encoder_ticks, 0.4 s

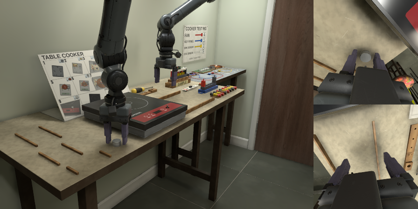R joints 59 29 -102 71 -56 -17 50, 460 -203 913, 0 0 -100, 98 -18 0, 94. L joints 54 35 -117 66 -35 -10 54, 392 312 820, 0 0 -100, -94 -34 0, 46. Torso joints 680. Base. Camera -86 944 1195, 44 -85 -30, -89 -46 2
2723,2376,889,2857,1415,1856,2619,94,2664,2449,714,2801,1647,1938,2660,46,680,0,0,2048

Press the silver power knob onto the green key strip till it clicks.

2723,2376,889,2857,1415,1857,2619,94,2659,2445,714,2792,1651,1940,2657,6,680,0,0,2048
